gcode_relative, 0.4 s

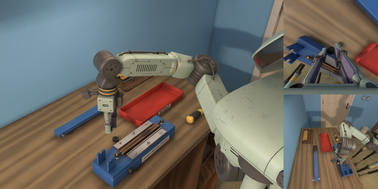R 607 215 117, -1 0 -100, 78 -63 -1, 23. Base. Camera -90 548 793, 68 -45 -57, -53 -85 4

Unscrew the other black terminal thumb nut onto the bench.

G91 G1 X83.1 Y-19.0 Z-34.4 A0.2 B0.0 C-24.8 S19.8
